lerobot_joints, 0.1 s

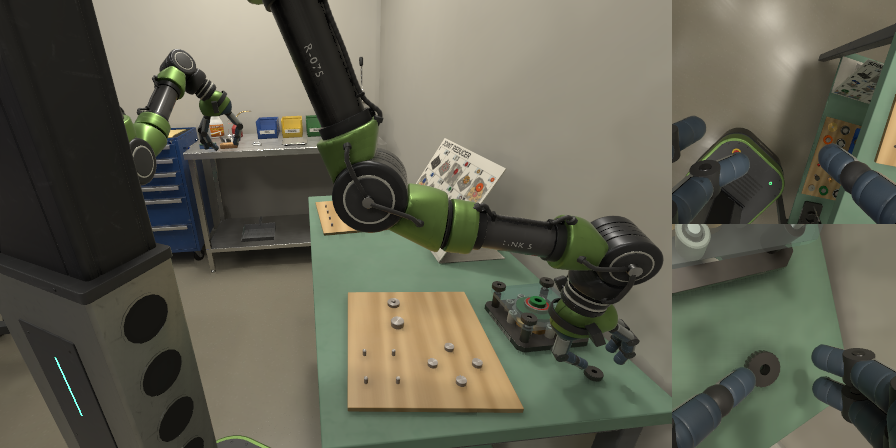R joints 75 14 69 8 -93 -10, 257 -704 49, 33 -42 -84, 27 -81 51, 36, tips 0 -27 145, 12 26 147, -12 26 147. L joints 17 5 124 37 -97 127, 512 279 307, 18 3 -98, 66 -75 10, 57, tips 0 31 145, 12 -57 147, -12 -29 147. Torso joints 825. Base. Camera -345 -508 515, 82 40 -41, 42 -91 -3
{"right_j1.pos": 74.8, "right_j2.pos": 13.8, "right_j3.pos": 69.4, "right_j4.pos": 7.5, "right_j5.pos": -93.1, "right_j6.pos": -9.5, "right_grip.pos": 28, "right_thumb_x.pos": 0.0, "right_thumb_y.pos": -27.1, "right_thumb_z.pos": 145.3, "right_index_x.pos": 11.5, "right_index_y.pos": 26.1, "right_index_z.pos": 146.9, "right_middle_x.pos": -11.5, "right_middle_y.pos": 25.5, "right_middle_z.pos": 147.1, "left_j1.pos": 17.1, "left_j2.pos": 4.8, "left_j3.pos": 123.7, "left_j4.pos": 37.4, "left_j5.pos": -96.8, "left_j6.pos": 126.8, "left_grip.pos": 45, "left_thumb_x.pos": 0.0, "left_thumb_y.pos": 31.0, "left_thumb_z.pos": 145.5, "left_index_x.pos": 11.5, "left_index_y.pos": -57.4, "left_index_z.pos": 146.9, "left_middle_x.pos": -11.5, "left_middle_y.pos": -29.4, "left_middle_z.pos": 146.9, "t1.pos": 825.4, "forward.pos": 0.0, "left.pos": 0.0, "turn_left.pos": 0.0}

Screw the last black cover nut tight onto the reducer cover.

{"right_j1.pos": 69.8, "right_j2.pos": 18.1, "right_j3.pos": 64.9, "right_j4.pos": -9.5, "right_j5.pos": -97.0, "right_j6.pos": -24.4, "right_grip.pos": 29, "right_thumb_x.pos": 0.0, "right_thumb_y.pos": -27.2, "right_thumb_z.pos": 145.3, "right_index_x.pos": 11.5, "right_index_y.pos": 26.8, "right_index_z.pos": 147.0, "right_middle_x.pos": -11.5, "right_middle_y.pos": 25.6, "right_middle_z.pos": 147.1, "left_j1.pos": 17.1, "left_j2.pos": 4.8, "left_j3.pos": 123.7, "left_j4.pos": 37.4, "left_j5.pos": -96.8, "left_j6.pos": 126.8, "left_grip.pos": 45, "left_thumb_x.pos": 0.0, "left_thumb_y.pos": 31.2, "left_thumb_z.pos": 145.5, "left_index_x.pos": 11.5, "left_index_y.pos": -57.4, "left_index_z.pos": 147.0, "left_middle_x.pos": -11.5, "left_middle_y.pos": -29.9, "left_middle_z.pos": 146.8, "t1.pos": 825.4, "forward.pos": 0.0, "left.pos": 0.0, "turn_left.pos": 0.0}
